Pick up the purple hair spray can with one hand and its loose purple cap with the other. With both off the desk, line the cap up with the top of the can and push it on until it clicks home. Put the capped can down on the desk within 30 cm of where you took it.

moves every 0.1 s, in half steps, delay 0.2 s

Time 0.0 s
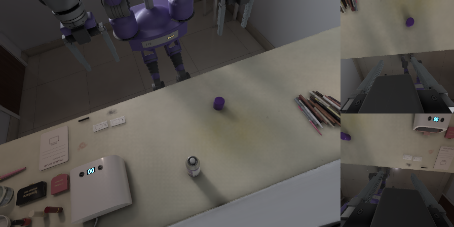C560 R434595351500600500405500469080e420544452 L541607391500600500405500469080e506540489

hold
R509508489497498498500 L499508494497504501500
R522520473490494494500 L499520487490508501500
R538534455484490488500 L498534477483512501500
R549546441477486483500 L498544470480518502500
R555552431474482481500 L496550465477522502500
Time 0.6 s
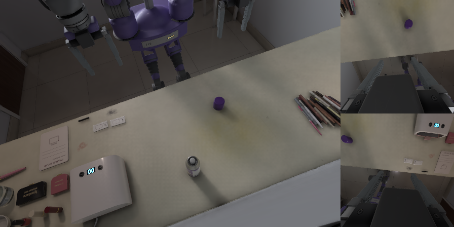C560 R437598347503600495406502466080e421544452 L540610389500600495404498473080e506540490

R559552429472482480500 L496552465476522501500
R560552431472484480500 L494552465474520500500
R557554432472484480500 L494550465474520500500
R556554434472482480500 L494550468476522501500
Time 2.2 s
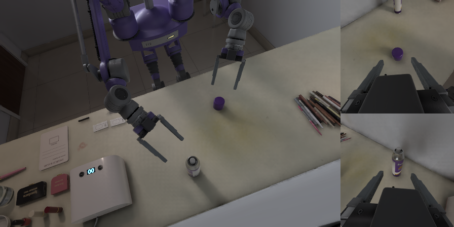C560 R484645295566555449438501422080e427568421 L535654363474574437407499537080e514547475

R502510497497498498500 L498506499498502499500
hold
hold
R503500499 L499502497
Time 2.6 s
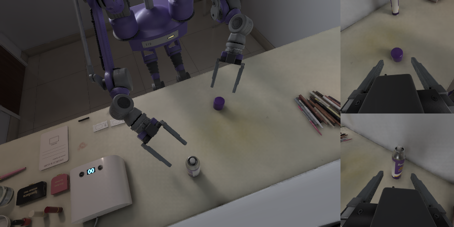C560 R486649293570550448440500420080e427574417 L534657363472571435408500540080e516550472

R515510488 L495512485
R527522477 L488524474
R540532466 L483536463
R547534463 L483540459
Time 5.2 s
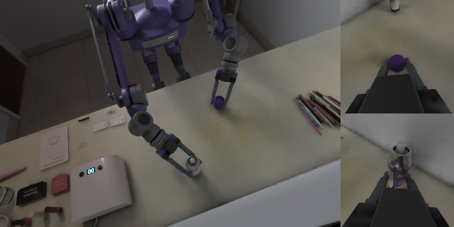C560 R501659282570550448440500420047e434592409 L529666350472571435408500540044e518558460

R508470517 L490398482
R511474521 L488400474
R513478525 L483402463
R512480526 L477406455
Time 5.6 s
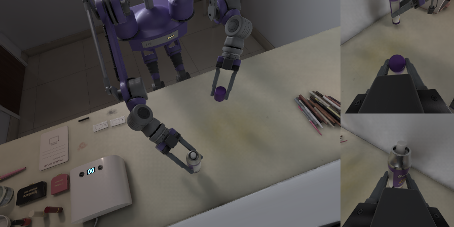C560 R502653285570550448440500420047e434587411 L527645347472571436408500540044e514551469

R513484527 L471416444499500502500
R513486527 L468424435
R515490528 L465436424
R516490531 L461448416
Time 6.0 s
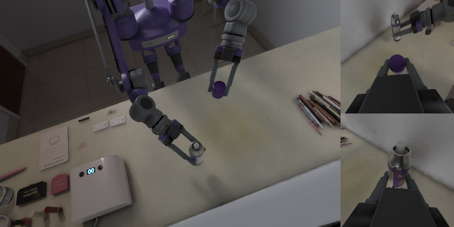C560 R505649291570550448440500420047e435580415 L522626336472571436408500540044e511549471

R514492530 L457464411
R514492530 L457474411
R513494527 L461486419
R511496524 L466494431
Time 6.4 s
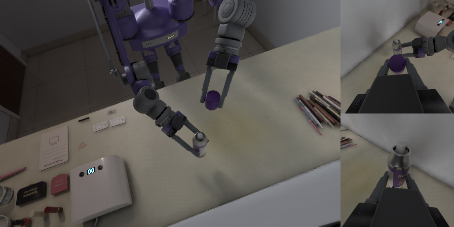C560 R508647297570550448440500420047e435574419 L513615318471571436409500540044e510556461

R508496517 L475498446
R507496511 L481500462
L491500480
R501500503
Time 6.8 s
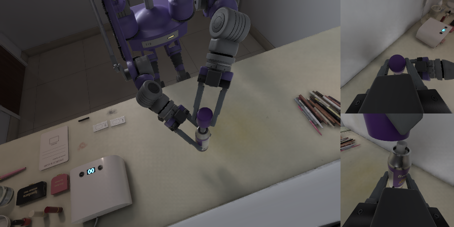C560 R510646302570550448440500420047e436570422 L507614304471571436409500540044e509569448

hold
hold
L502510497
L502520494502500501500
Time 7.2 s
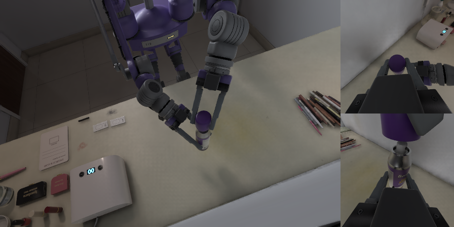C560 R510646302570550448440500420047e436570422 L506614302471571435408500540044e509572445

L500532496
L501542498
L500556500
L499562502
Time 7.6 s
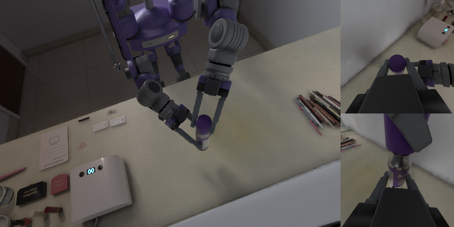C560 R510646302570550448440500420047e436570422 L506619301471571436408499540045e509574444

L499542502
L499526502
hold
R498482499499502497500
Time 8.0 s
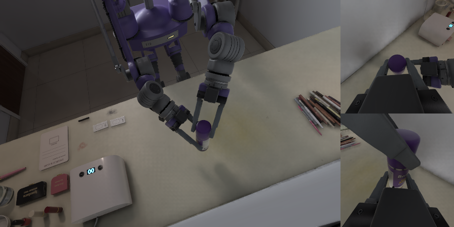C560 R511648302569551449441500419047e436571421 L507627301471570435408499540046e509573445

hold
L498518499
L498508499
L498496499
R498486499 L498492499
L500490500
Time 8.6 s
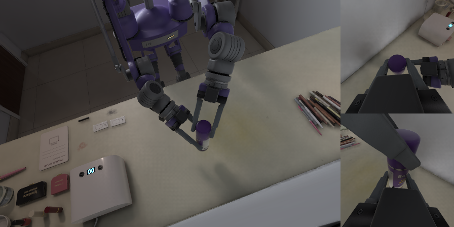C560 R511648302569551449441500420047e436571422 L507627301471570435408499540047e509573445

L500494500
hold
hold
L499498502502500501517
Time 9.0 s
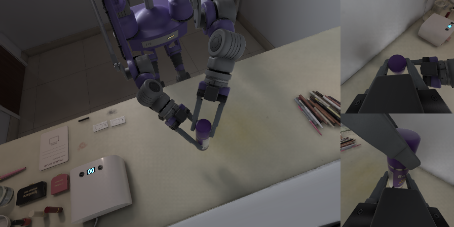C560 R510646302569550449440500420047e436570422 L507625301471571435409500540047e509574444

hold
hold
hold
hold
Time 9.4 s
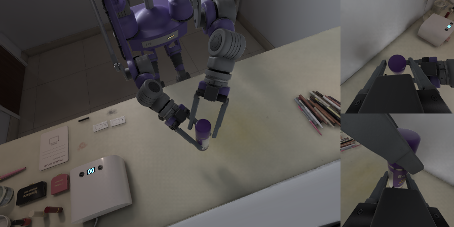C560 R510646302569550448440500420047e436570422 L506624301471571436409499540064e509574444

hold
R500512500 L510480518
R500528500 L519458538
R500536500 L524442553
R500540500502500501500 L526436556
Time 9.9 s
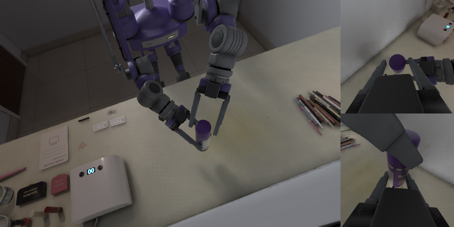C560 R510648302570550448440500420047e436570422 L508622304471571436409499540064e509572446

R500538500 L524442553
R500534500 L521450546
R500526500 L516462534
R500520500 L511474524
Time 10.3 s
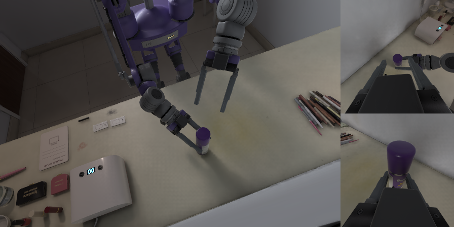C560 R510656302569550448440500420047e437575419 L513609316471571436409499540064e510560456

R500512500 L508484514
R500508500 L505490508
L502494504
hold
